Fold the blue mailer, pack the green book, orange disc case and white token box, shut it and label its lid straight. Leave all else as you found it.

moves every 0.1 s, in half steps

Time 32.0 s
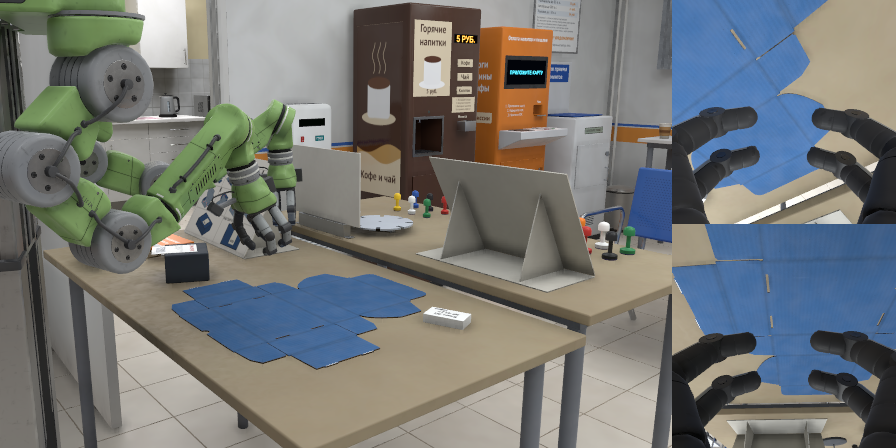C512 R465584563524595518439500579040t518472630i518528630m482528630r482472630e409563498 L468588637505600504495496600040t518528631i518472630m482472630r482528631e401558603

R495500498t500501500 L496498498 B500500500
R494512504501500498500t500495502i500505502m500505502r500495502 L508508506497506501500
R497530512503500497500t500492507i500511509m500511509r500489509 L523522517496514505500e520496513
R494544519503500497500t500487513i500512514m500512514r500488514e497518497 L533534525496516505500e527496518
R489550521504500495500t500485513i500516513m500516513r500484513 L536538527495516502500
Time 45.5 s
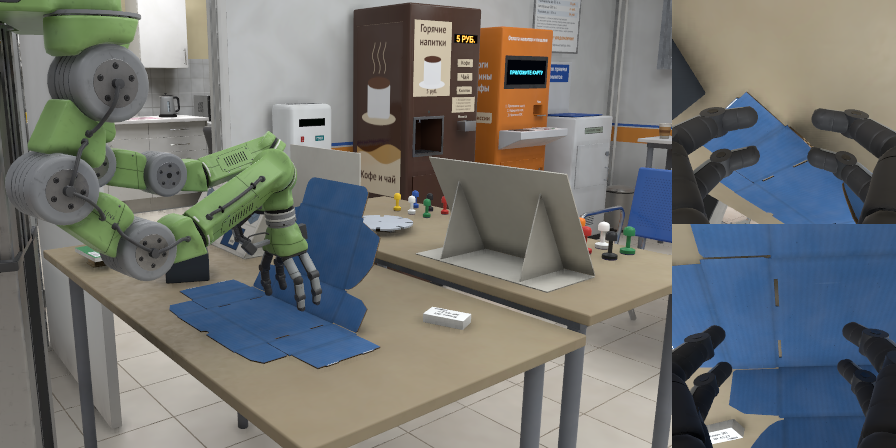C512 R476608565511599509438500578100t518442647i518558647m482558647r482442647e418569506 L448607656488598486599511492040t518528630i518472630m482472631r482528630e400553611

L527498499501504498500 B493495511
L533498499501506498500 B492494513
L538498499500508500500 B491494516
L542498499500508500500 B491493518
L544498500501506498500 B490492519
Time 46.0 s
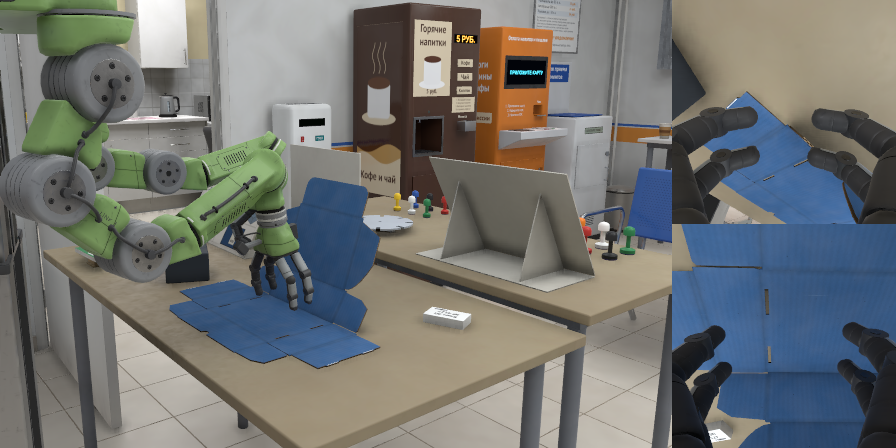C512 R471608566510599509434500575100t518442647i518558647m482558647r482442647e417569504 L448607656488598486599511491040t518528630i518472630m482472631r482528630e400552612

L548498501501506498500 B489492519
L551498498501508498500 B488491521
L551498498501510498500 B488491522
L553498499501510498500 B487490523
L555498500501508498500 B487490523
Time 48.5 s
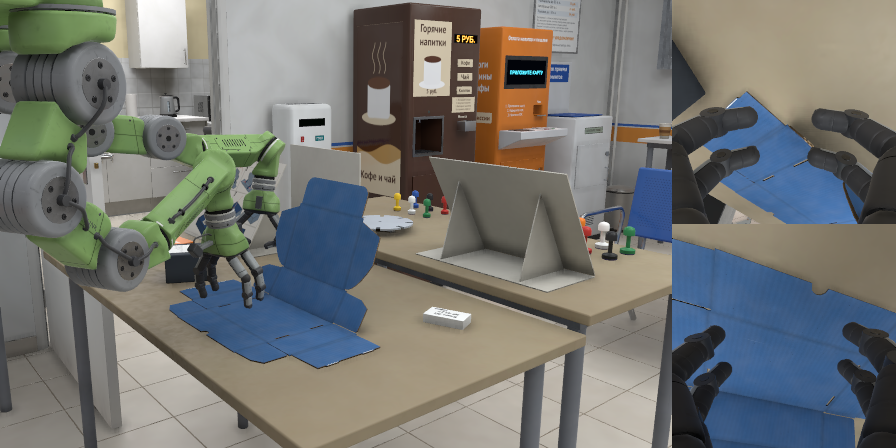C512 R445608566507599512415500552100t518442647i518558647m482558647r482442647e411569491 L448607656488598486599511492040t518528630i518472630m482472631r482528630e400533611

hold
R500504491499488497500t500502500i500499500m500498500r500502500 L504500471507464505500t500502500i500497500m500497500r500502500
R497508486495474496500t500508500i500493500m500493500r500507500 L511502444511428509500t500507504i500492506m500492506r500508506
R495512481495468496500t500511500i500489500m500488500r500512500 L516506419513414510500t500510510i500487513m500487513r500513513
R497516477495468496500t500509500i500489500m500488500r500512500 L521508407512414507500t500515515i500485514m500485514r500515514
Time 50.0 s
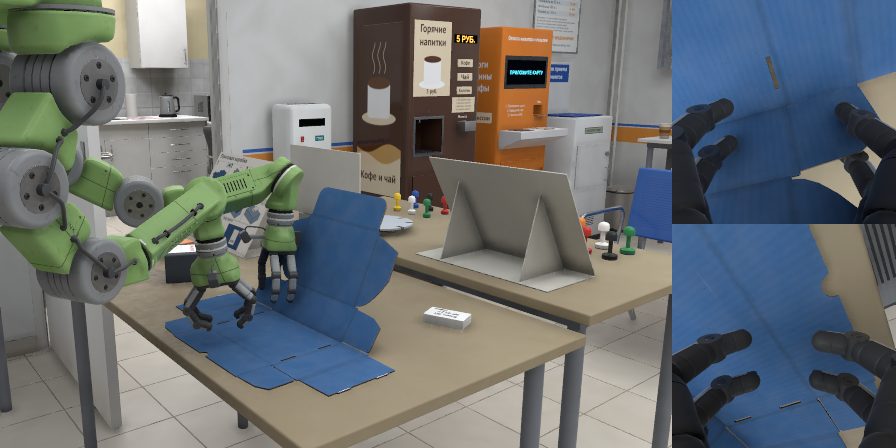C512 R444621552510599506403511480048t518466637i518530631m482529631r482471631e406570479 L466618600492600494457502590085t518551646i518449647m482449647r482550646e398562577

R497526503495474496500t500508496i500491497m500491497r500509497 L512534512504448500500r500499500
R494526508495480498500t500513497i500481492m500481492r500519492 L499536506
R494520508498488499500t500499499i500502500m500502500r500498500 L496540500t499502501
R498514505t500497499i500507503m500507503r500493503 L494550499r500495501
R502508505t500494499i500512504m500512504r500488504 L491550500r500492502
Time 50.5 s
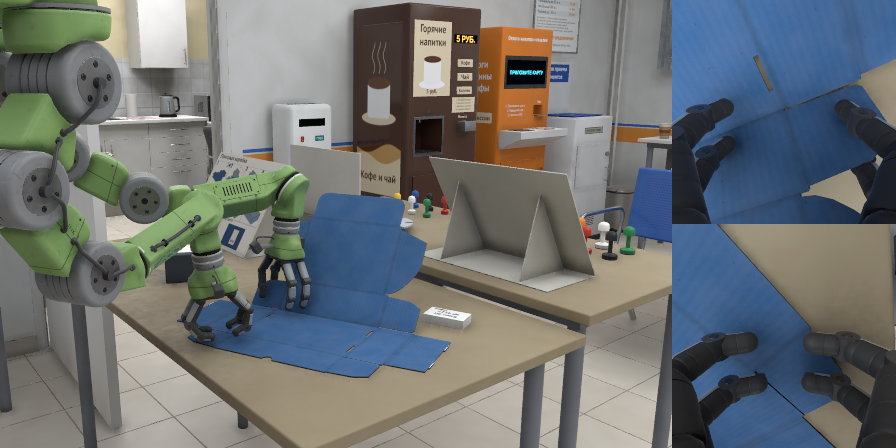C512 R442626553512599505407513464038t518471631i518525629m482525629r482475629e406571480 L468622601493600496438499578084t521550646i518449647m482447646r482557645e401561578

Lm500503501r500489503
Lr500487503
Rt500499500 Lt496503502m500504502r500484503
Lt496502502i500502500m500505502r500489503
Lt497497501i500508500m500511501r500487502
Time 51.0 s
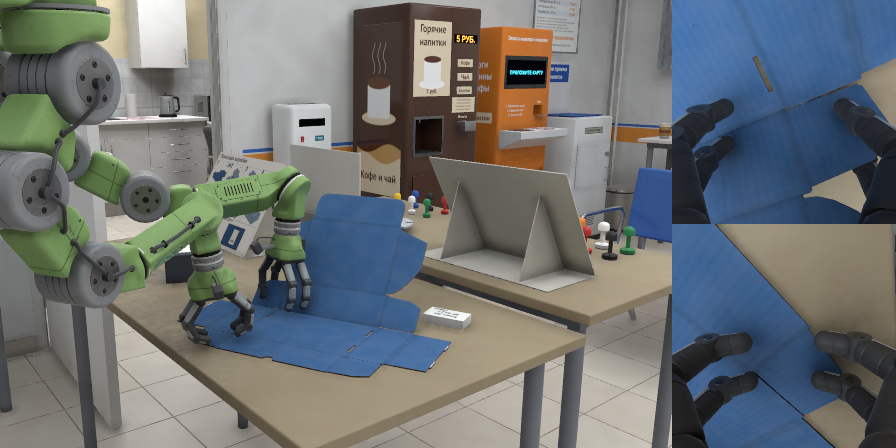C512 R442627553512599505407513465046t518469630i518530630m482530630r482470630e406571480 L469622601492600496438498579083t522549646i518450647m482446646r482559645e402560578

R505502504 Lt497492501i500515500m500519501r500480502
R508504508 Lt497485500i500522498m500527499r500471501
Lt497487500i500514499m500524500r500474501
R507502505 Lt497492500i500502500m500519501r500481502
Lt497498500i500491501m500515501r500486502
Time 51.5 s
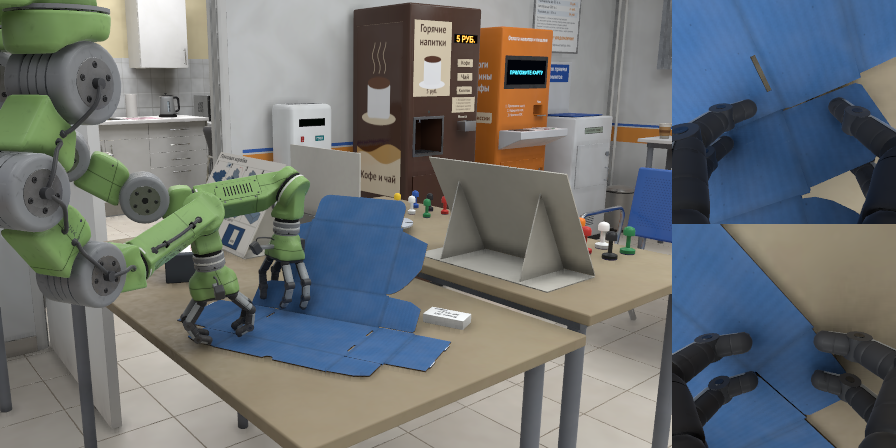C512 R443627554512599505407513465046t518469631i518530630m482530630r482470630e407571481 L468623601493600495439499579059t522545646i518469646m482445646r482555645e402561578

Lt496501501i500488501m500512501r500489502
Rt500499501i500502501m500502501r500498501 Lt496503501i500489501m500509501r500490502
R517484496496494498500t500495506i500508509m500508509r500492509 L492516499i500492500m500508501r500490502
R534462487495486498500t500490513i500513516m500513516r500487516 L496480498t496503501i500494500m500506501r500490502
R563456480492480499500t500490514 L499444497t498504501i500496500r500492502
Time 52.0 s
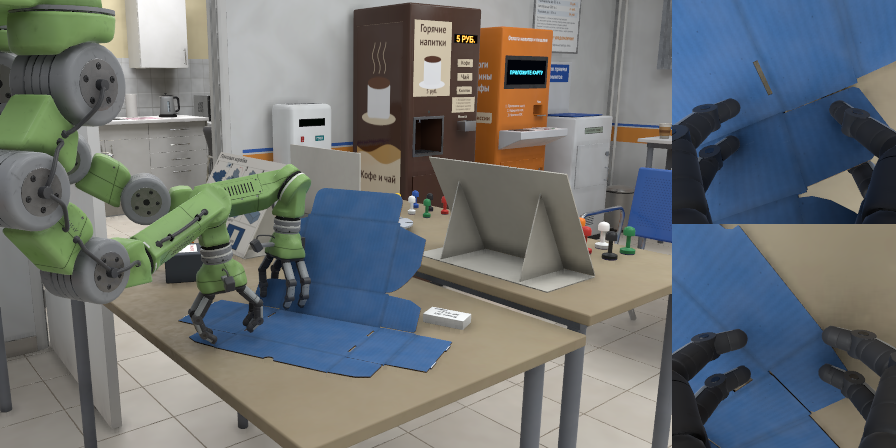C512 R449622552512599503410512458064t518461640i518541642m482541642r482459642e407570481 L469620601492600495438499578077t519547647i518454647m482451646r482550646e401561578

R591462476491478496500 L497418497i500497500
R609472476491480496500m500501502 L493432486501496498500t500503500i500496500m500497500r500502500
R614482478491480496500 L494460478501496498500
R587490486495484496500 L499482482500496500500
R539498495t500499500 L501494492m500499500
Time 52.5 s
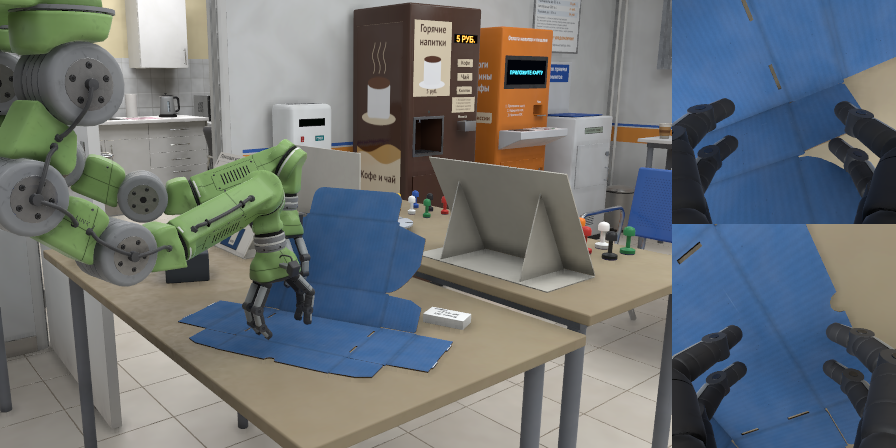C512 R474617547514599499419511442071t518457647i518544646m482544646r482456646e415566490 L468608597494600495435500576084t519550647i518450647m482449646r482551646e400560576

hold
Rt500499500
R496498500498500499500
hold
R498500499
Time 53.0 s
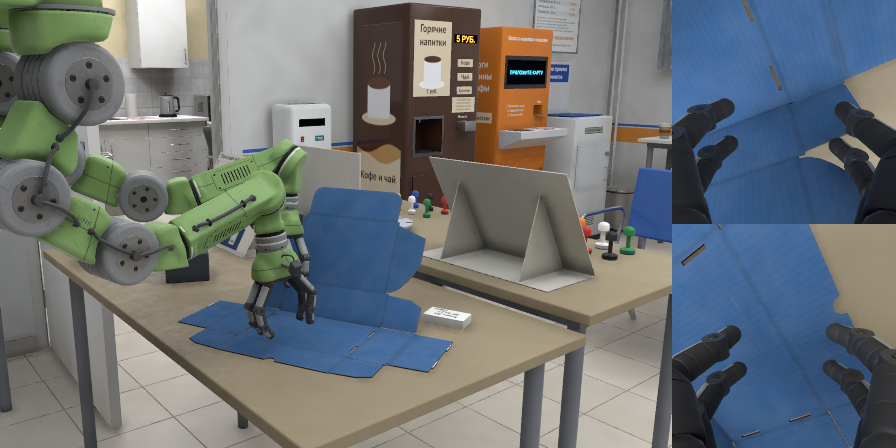C512 R474617547514599498419511442072t518456647i518544646m482544646r482456646e415565491 L468608597493600495435500576085t519551647i518450647m482449646r482551646e400559576

R504498500 L499498497
R543494492496492498500 L505498485503492499500
R585492485495484498500 L513498471503484497500
R608492482493480497500 L520502463503482497500
R616490483493480497500 L526508461503482497500
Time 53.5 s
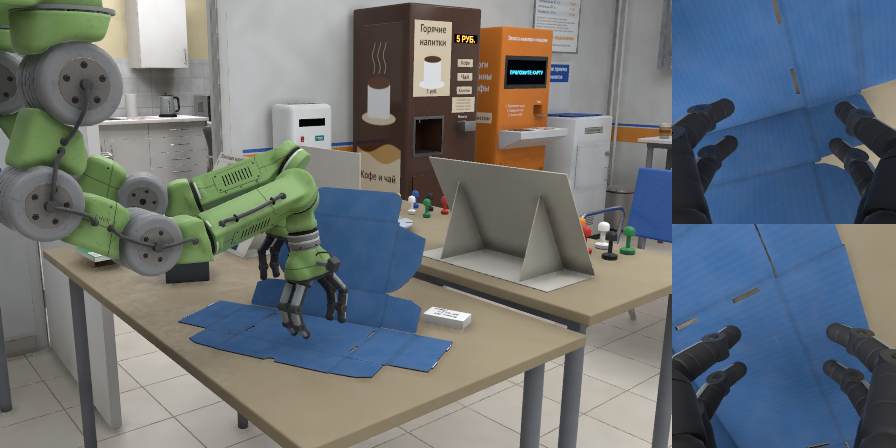C512 R494615544516599496427509433072t518456647i518544646m482544646r482456646e424563496 L472608591495600496427499569085t519551647i518450647m482449646r482551646e401560574

R621492487493480497500 L528514462503480497500
R621494494491480496500 L527518464503480497500
R619500502491478496500 L527522468503480497500
R618506510493478497500 L525526472502480496500
R612510518493480497500 L522530479502482496500
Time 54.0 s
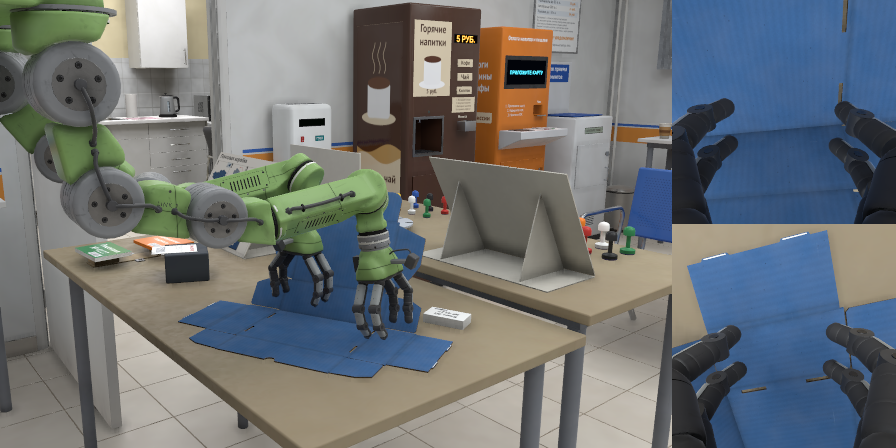C512 R527616544517598491441503419072t518456647i518544646m482544646r482456646e448555507 L480615582498600499415499553085t519551647i518450647m482449646r482551646e405559569

R605510524493482497500 L519532486502482496500
R589510521493480497500 L517530492502486496500
R571508518493480497500 L511524494502490496500
R541502511495484496500 L504512495
R513496506 L499504497
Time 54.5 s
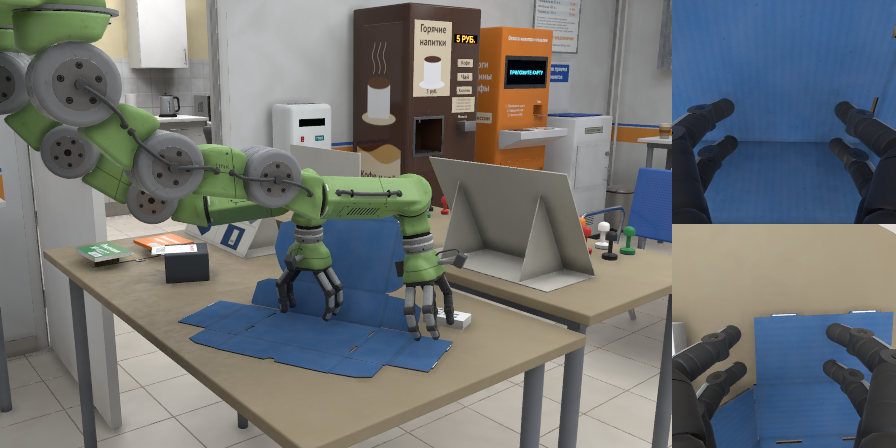C512 R546619549520597487455497411072t518456647i518544646m482544646r482456646e468540518 L485621580500600500411500545085t519551647i518450647m482449646r482551646e408558568

R498498499499498497500
hold
R496498500
hold
hold
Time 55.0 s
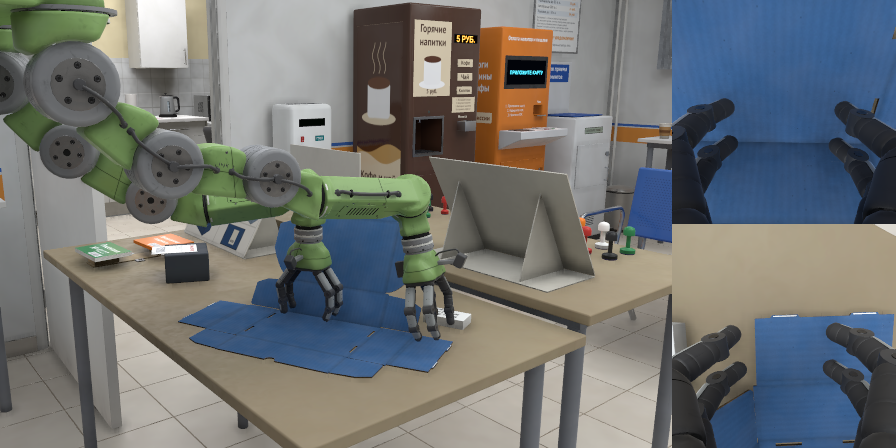C512 R547619549521597487455498411072t518456647i518544646m482544646r482456646e469540518 L484621580500600500411500545085t519551647i518450647m482449646r482551646e408558568

hold
L495496502
hold
hold
hold
R500516496 L500512500
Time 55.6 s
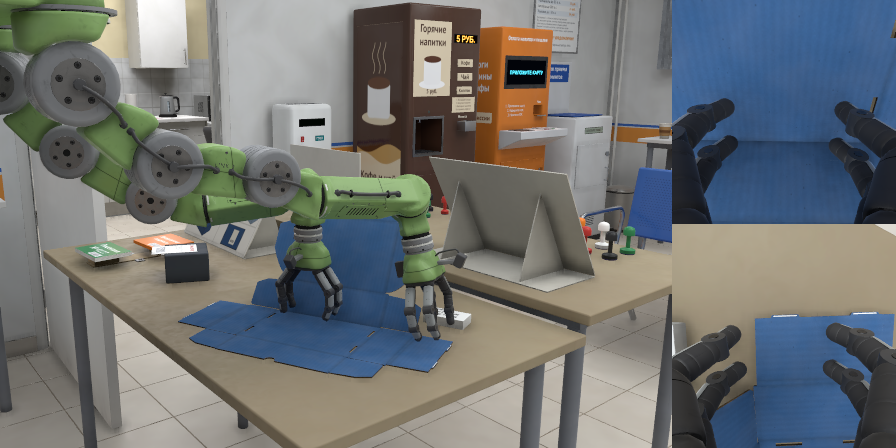C512 R547619549521597487455498411072t518456647i518544646m482544646r482456646e468540518 L484621580500600500411500545085t519551647i518450647m482449646r482551646e408558568

R501532492 L504522500500498500500
R499532493 L504522500
R495522496 L499514502
R484512493500504500500 L490506507501504498500i500499500
R469512486500508500500 L483506514500510500500
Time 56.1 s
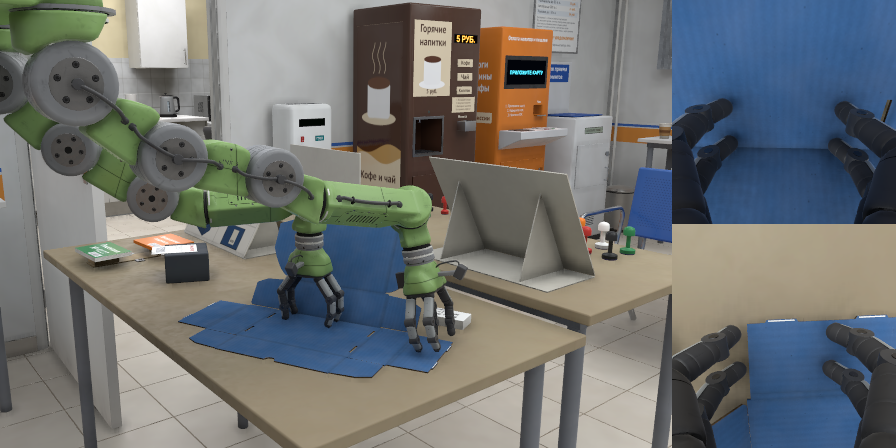C512 R546624547520597486453498412072t518456647i518544646m482543646r482456646e470541518 L485625581501600500411500546087t519551647i518448647m482449646r482550646e409557568

R453512484500516500500m500500501 L478506521500516500500
R439512480500522500500 L471506527500522500500
R429512478500524500500m500503502 L467506531500524500500
R423512477500526500500m500504502 L465506530499526502500i500502500r500502501
R418514477499528502500m500506502 L465506530499528502500
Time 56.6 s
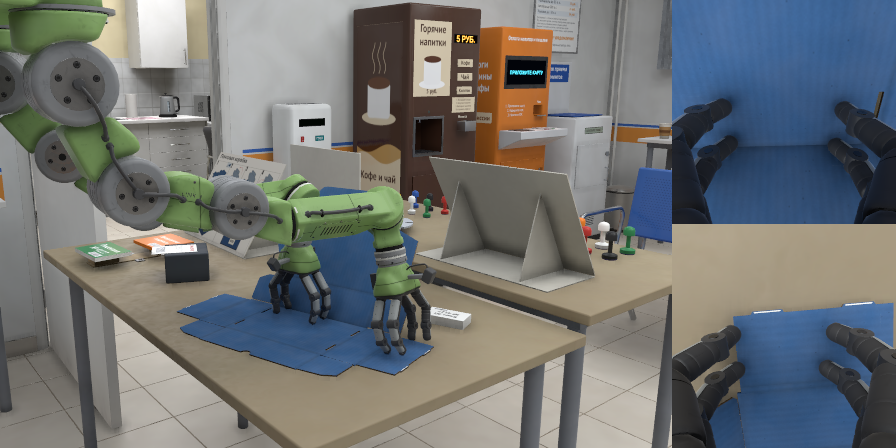C512 R530624542518597483436498423072t518456647i518544646m482540646r482455646e456553512 L478625588500600500423500564086t519551647i518448646m482449646r482550646e403562571

R419514480499528502500r500502501e444528478 L466506529500526500500i500502500r500502501e488512508
R424514484500524500500m500507501 L467506525500524500500i500502500r500502501e478520510
R431514487500522500500m500508501 L471506522500520500500
R442514488499518502500r500502500 L475506517499516502500r500502500
R454514491499514502500m500509502 L481506514499512502500
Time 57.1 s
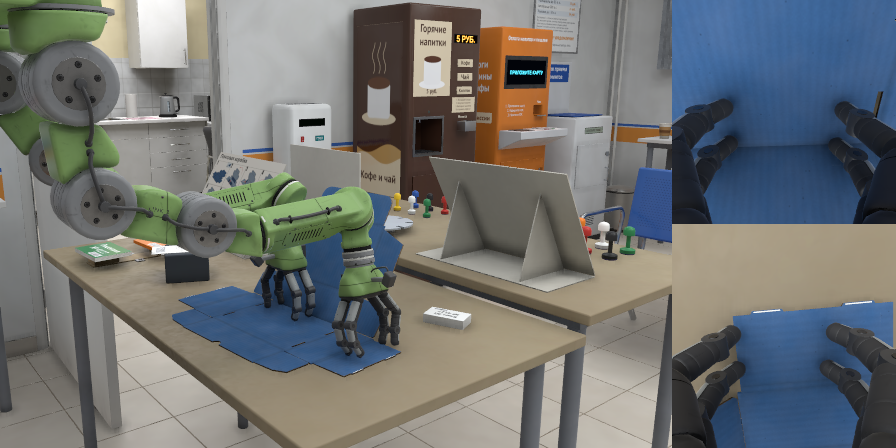C512 R514624539514597480422498437072t518456647i518544646m482541646r482455647e444559507 L471625594500600501437500577086t519551647i518449646m482449646r482551647e398567573

R470514493r500503500 L488506508
R485510495m500509501 L492506503500502500500
R496492498500500500500m500510501
R497470501t500503496i500497496m500504497r500501499 Li500501501
R478460499505504498500t500507491i500492489m500491490r500500499
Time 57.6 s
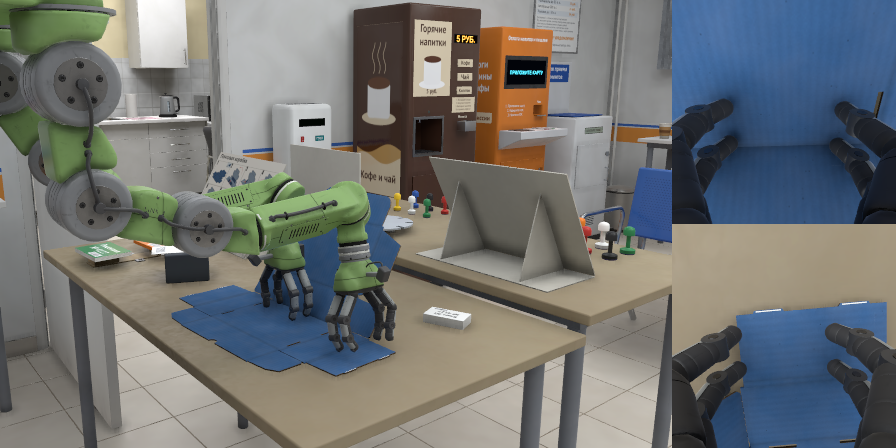C512 R512620539513597480421498439067t518458644i518541644m482547646r482456647e442558506 L471625595500600500438500579085t519551647i518449646m482449646r482552647e396567573

R447466496510508498500t500511487i500488485m500489491r500498500 Li500501501
R417472496512512499500t500509488i500494491m500488487
R398476499513514499500t500501497i500497494m500495493
R390488502513514501500t500498501i500499498m500496494e425510456 Lr500501500
R389502508513512501500m500498497e430512456
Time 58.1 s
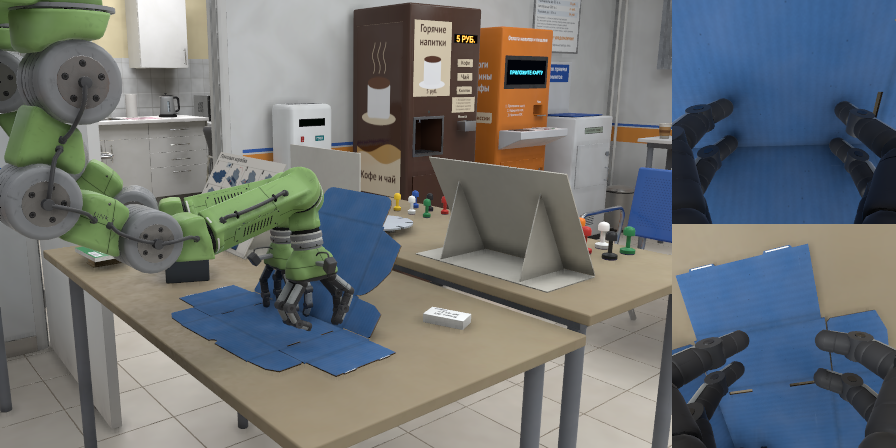C512 R491615539513599490415506447050t518466634i518532631m482533632r482454647e424562496 L471625595501600500438500579086t519551647i518449647m482449646r482552647e396567573

R390510513513512501500t500500499e432518455 L496506500
R388514512512514503500t500502497e438518453 Lr500500501
R388514512512514503500t500503496e445514450 Lr500499500
R390516513512512503500
R391522514512512503500t500504502i500492497m500491497r500514499
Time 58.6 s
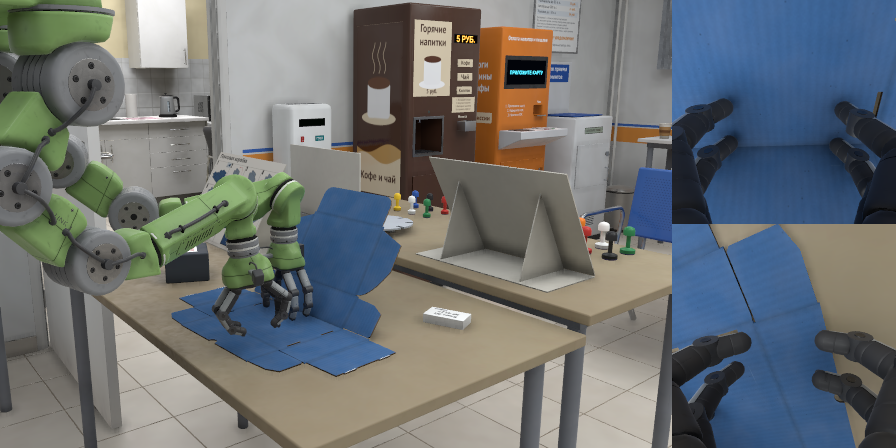C512 R458618543512599501409512460047t518468631i518531631m482531630r482454647e407566482 L471625595501600500438500579086t519551647i518449647m482449646r482552647e397567573

R401530518512512503500t500498503i500500499m500500501r500502500
R433540519507508503500t500500499i500501500m500501500r500505492
R469544517m500504501r500506485
R490528513r500509486 Li500502500
Rt500507500i500488496m500488496r500513502
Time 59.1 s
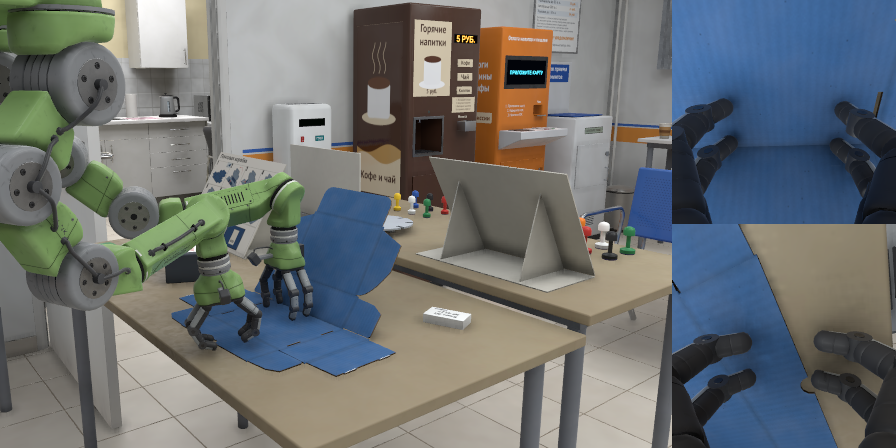C512 R446627547511599504407512465046t518469630i518530630m482530630r482468633e404570476 L471625595501600500438500579086t519551647i518449647m482449646r482552646e397567573

Rt500500501i500501500m500501500r500497502
R498500499t500501501i500497500m500497500r500503497 Lr500498501
R501500498t500497499i500506502m500506502r500499492 L496506500499500502500
R510498487500494500500t500496501i500506503m500507503r500497496 L497510501496500505500i500502501
R519496478500490500500 L497516501494502508500
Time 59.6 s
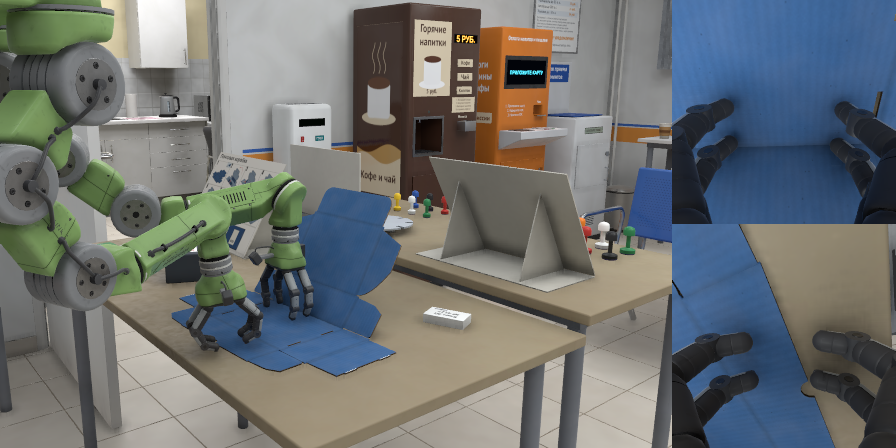C512 R448627545511599505408512462047t518468631i518531632m482531631r482469632e404570475 L471625595499600499438500578085t519551647i518450647m482449646r482552646e398566573

R514498484500492500500m500504502 L497522501492502509500
L495526502492500509500r500497501
R502500501i500501500 Li500499500
Rt500502498i500498498m500498498r500502498 L493528501m500499501r500496501
Rt500504498i500496499m500495499r500505499
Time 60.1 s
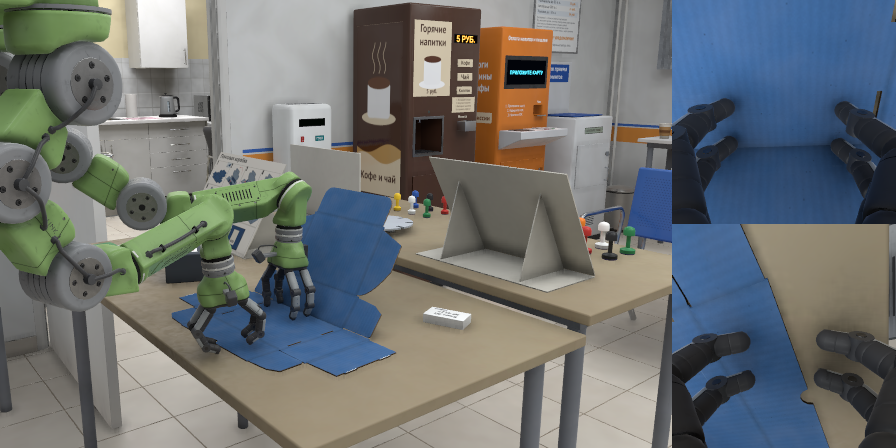C512 R449626543511599505409512460048t518468631i518532632m482532632r482468631e403570475 L471625595496600497438500578085t519551647i518450647m482449645r482553646e401563575

Rt500502499i500498499m500498499r500502499 L493528501494502504500m500499502r500495502
Rt500503499i500495498m500494498r500506498
Rt500499500i500501499m500501499r500499500
Rt500499500 Lr500494503
hold
Lr500494502
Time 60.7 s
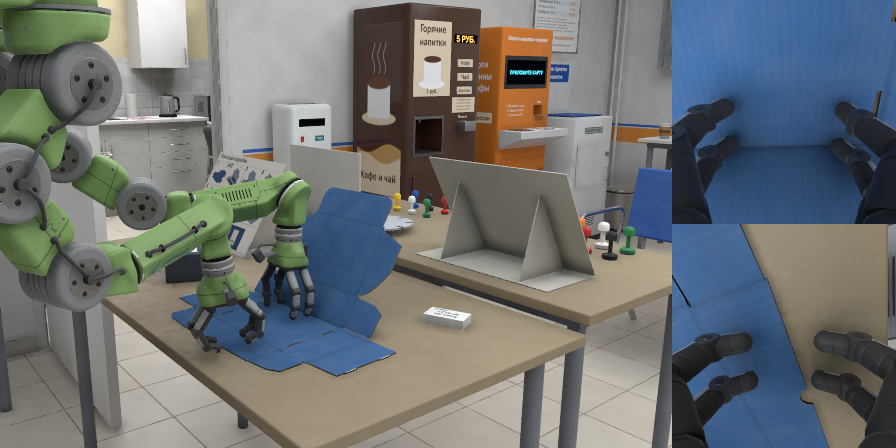C512 R449626543511599505409512460046t518469631i518531630m482531630r482470631e403570475 L471625595496600496438500578085t519551647i518450647m482449646r482552646e401563575

L493528501496502505500r500494502
Lr500493502
hold
R503504503
R507514505
R509524508
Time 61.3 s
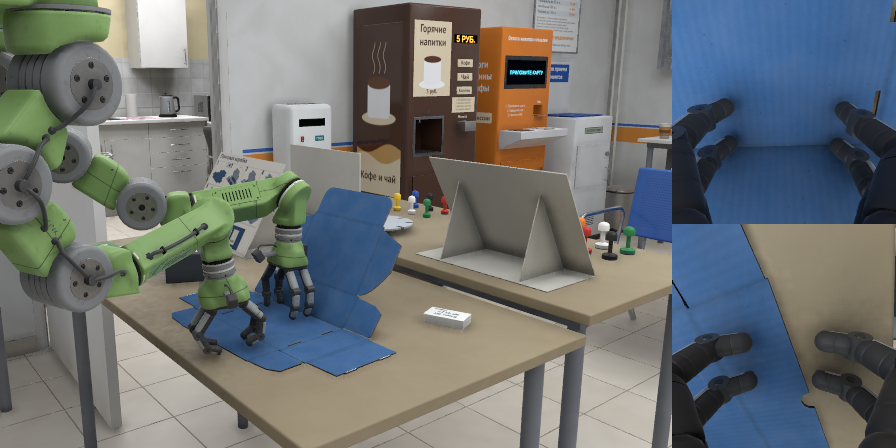C512 R449628543511599505409512460046t518469631i518531630m482531630r482469631e403570475 L471625595496600496438500578085t519551647i518450647m482449647r482552647e401563575

R509518508
R508506506 Lr500493502
R511504509i500500501m500500501
R514504513
R515504511 Lr500493501
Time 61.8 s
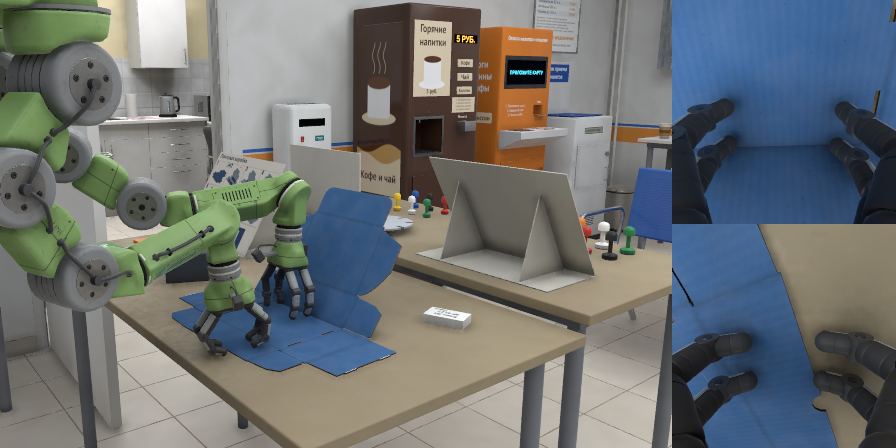C512 R451629545510599505409511460046t518469631i518531630m482533630r482469631e404571477 L471625595496600497438500578085t519551647i518450647m482449647r482552647e401563575

R513502510i500500501
Rm500497501 Lr500492501
Rm500495501
R506502507509500500500m500493501
R506498507521498503500
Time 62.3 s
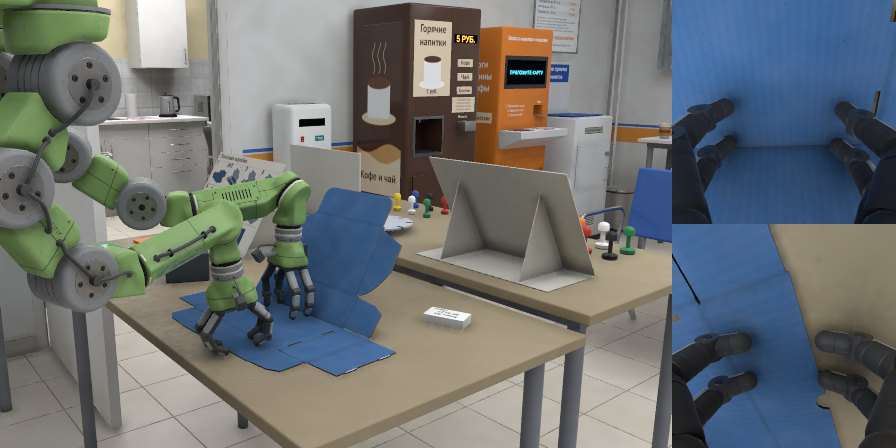C512 R452629546509599510410513459046t518469631i518531631m482536631r482469631e404571477 L471625595496600496438500578085t519551647i518450647m482449647r482552646e401563575

R506496507529498504500m500491500
R506494507533496505500m500490499
R506492507534492506500m500489498
R506494511533486504500m500489497e471518485 Le501498503
R506496516523470501500m500488497e493548506 Le501496503
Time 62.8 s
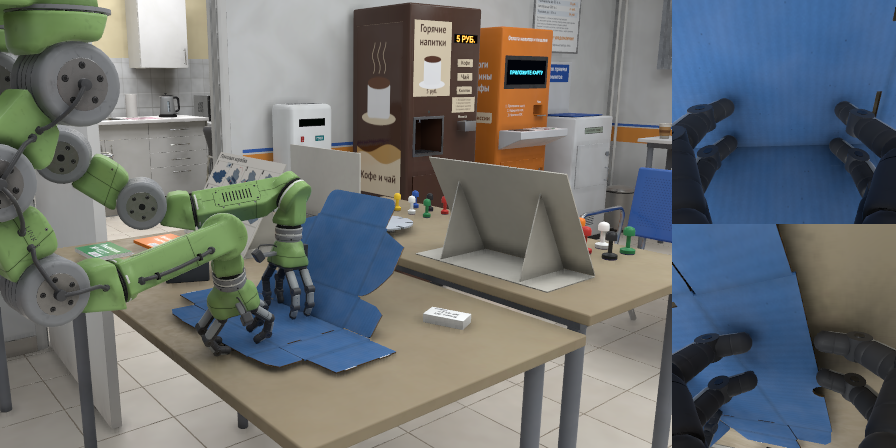C512 R452627547503593536412519456046t518469631i518531630m482535633r482469631e397574471 L471625595496600496438500579085t519551647i518450647m482449647r482552646e401563575

R506496522514454502500m500488496
R504498526508444501500i500498500m500493499r500503499 Lr500492502
R503500528503438499500t500503500i500493499m500492499r500507498e543526541 L493530497i500499500m500501502e500498500
R500500524499442497500i500490498m500493499r500507498e530518526 Li500499499m500501501e502502501
R498502519495450496500t500499500i500497500m500499499r500497501e537502531 Lr500491501
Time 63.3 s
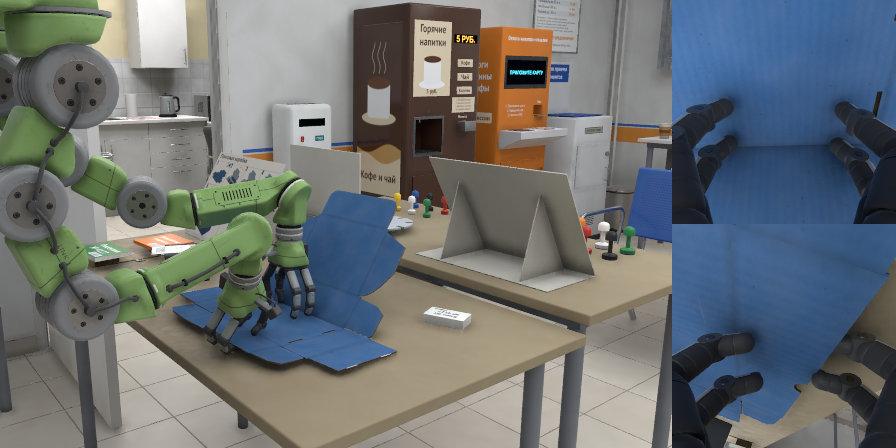C512 R450626552481591536447522418045t518471631i518532631m482530630r482475629e404582479 L472625595496600496438500578086t519551647i518449647m482449647r482552647e401562575

R495502511493458495500t500498500e527496523
R492500503494464493500t500502500i500497500r500499501e514494513
R495492496496474494500i500494499r500502500 L489532495503502497500
R504484491498486495500i500495500 L488534493512502488500
R514476493495498496500 L489532495508502491500i500501501
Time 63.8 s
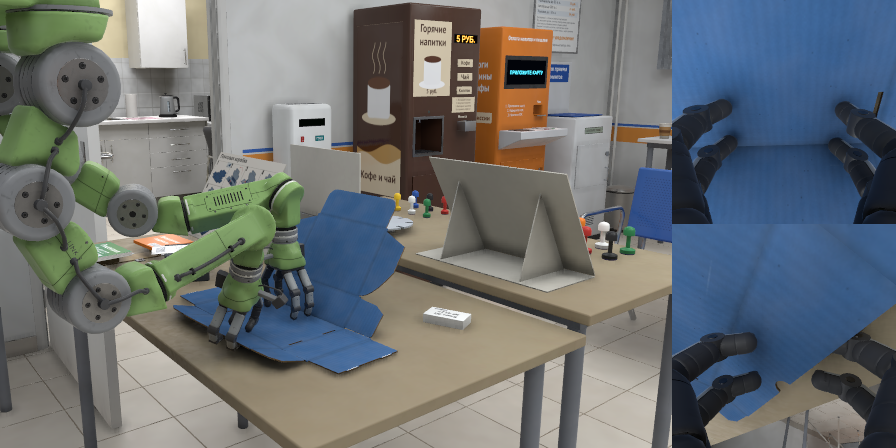C512 R449624551479594528469521407041t518473630i518530632m482531630r482473631e407581482 L471625595503600502438500578086t519551646i518448645m482449647r482549647e397566573

R523468501491508496500t500502499i500494497m500495499r500505498 L491532496503502499500m500501501
R534466508487514494500t500507497i500486493m500486496r500513495 Lm500501500
R542468509485516494500t500512495i500478488m500479491r500520491 Li500501502r500495501
R547474512486522496500t500498501i500499499m500501501r500496502 Lr500496500
R550478515486526496500m500508504 Lt499501500i500502502
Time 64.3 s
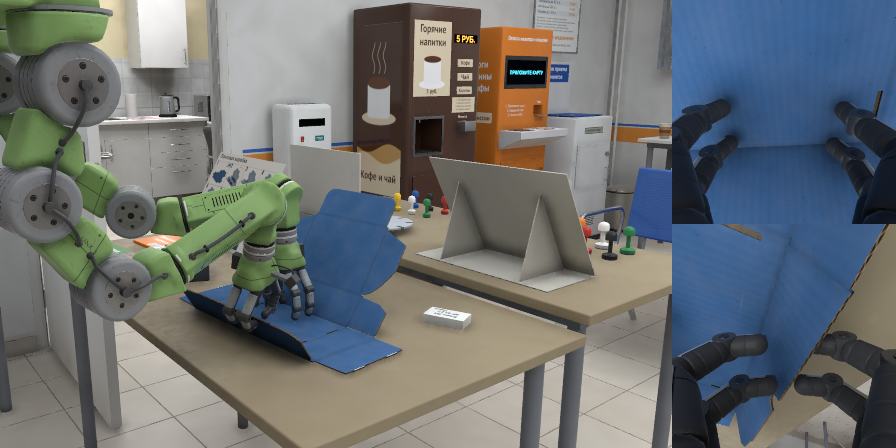C512 R459617552486597521454512412029t518478628i518523630m482519627r482483627e413578487 L472625595504600503437500578087t519550647i518447646m482449647r482548647e396567572

R552484516487528494500i500509503 Li500503502r500497500
R553490519490528493500i500503500m500506502 Lm500500499
R554496521491528492500i500499499 Li500503502r500498500
R552504521490528489500i500496498 Lr500498501
R553510519489528486500i500494498r500499500 Lt499501501i500504502m500499500r500499501
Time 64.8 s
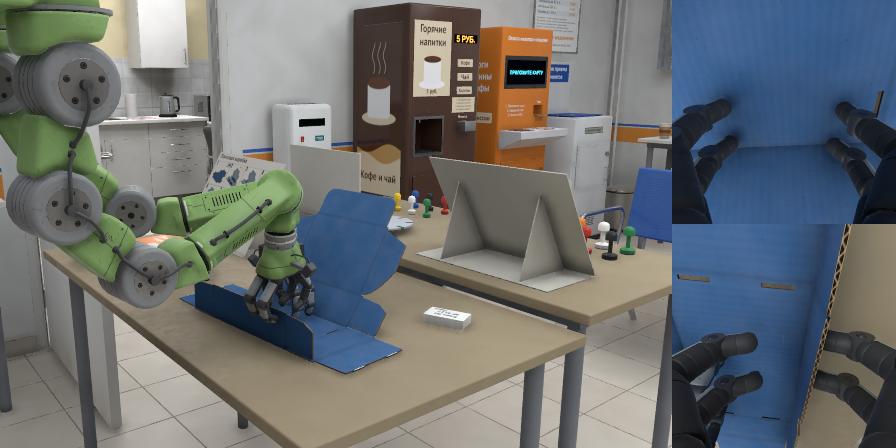C512 R472616557498599513433509426043t518473630i518532631m482529631r482474631e421576496 L472625595504600502437501578087t519551646i518448646m482450646r482549647e396567573

R552514516488528482500i500493498
R545516513489520484500i500493498m500498500 Li500504502r500500501
R532516512491508490500i500493498m500497500
R520514509494502493500i500494499m500496500 Li500504502
R510510507t500497500i500498499m500498499r500497500 Lr500501500
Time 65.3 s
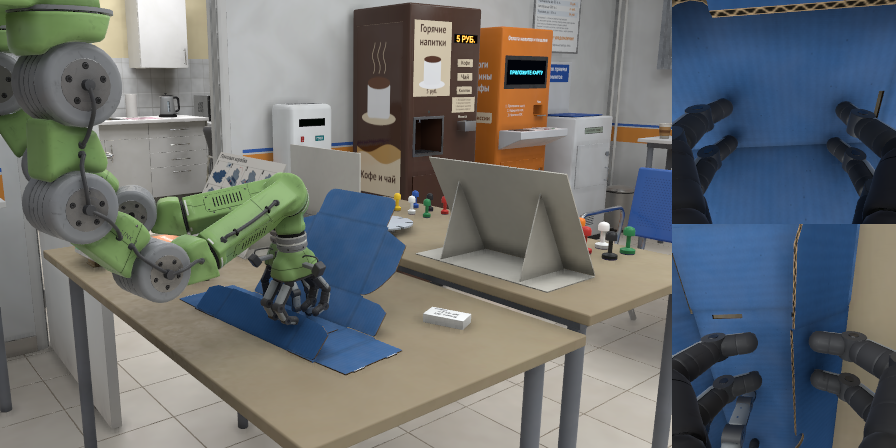C512 R481619559508599505426510434037t518473630i518526630m482530631r482473631e425576501 L472625595504600502437501578087t518551647i518449647m482449647r482549647e396567573

R489502504495500507500t500496500i500501500m500500499r500496500
R466496503488500517500i500502500
R453502493481500524500i500503501 L486532498r500501500
R455512478476500529500i500502501m500501500 L486532498r500501500
R467522477474500530500i500502501 Lr500502500
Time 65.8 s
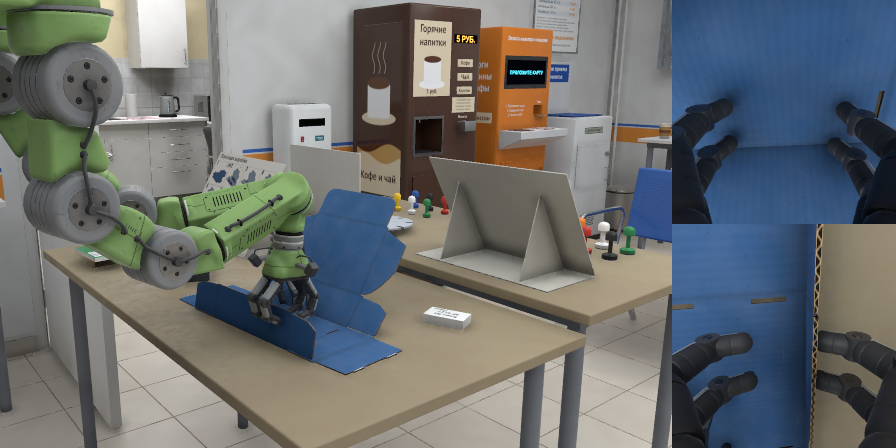C512 R472620556490599490426486434045t518469630i518530630m482531630r482469631e427572505 L472625595504600502437501578087t518552647i518449647m482449647r482549647e396567573

R478530481474500530500e527462527 Le490512493
R486530487479500523500i500501500e526468526 Lt499499500
R492524494486500516500e520482520
R496522498e510494511 Lr500503500e489516495
R500522500e503500503 L486530498t500498500i500504501m500502500r500500499
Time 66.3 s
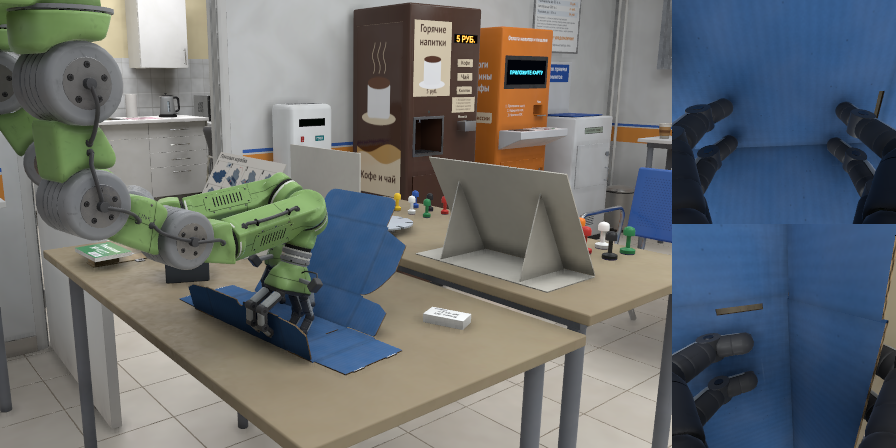C512 R469626553475594477430466437045t518470630i518531631m482532630r482469631e433565510 L472625595504600502437501578087t518551647i518449647m482449647r482549647e396567573

R498518499t500499501m500499500e500506500 L483514495t500492500i500508500m500507500r500494498
L482490492t501488493i500512495m500512493r500488492
Rt500496502i500499500m500498500 L478468499502510501500t501489493i500512494m500512491r500487489
Rm500497500 L477448512503522499500t500493493i500511489m500512486r500487487
Rt500494503 L465436520503544499500t500494492i500511488m500511490r500489491
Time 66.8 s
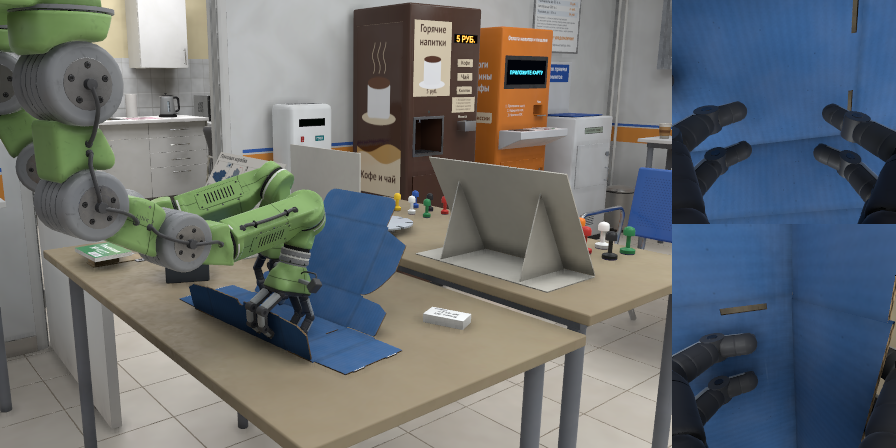C512 R469627554477595479429469437043t518473629i518532631m482532631r482469630e432566510 L467619595503600502444500583060t519538640i518462640m482464637r482534636e392569572

R493514495495500507500t500493503 L456426525502566501500t500490491i500511490m500509493r500496495
Rt500492503i500498500 L439430524500578500500i500503495m500503497r500498498
Rt500492503m500497499 L423446521501580498500t500494496i500502498m500503499r500498499
Rt500492503 L411462514503582499500t500498502i500505498m500505498r500495498
Rt500491503 L405476509503582499500t500495504i500520492m500518492r500481492
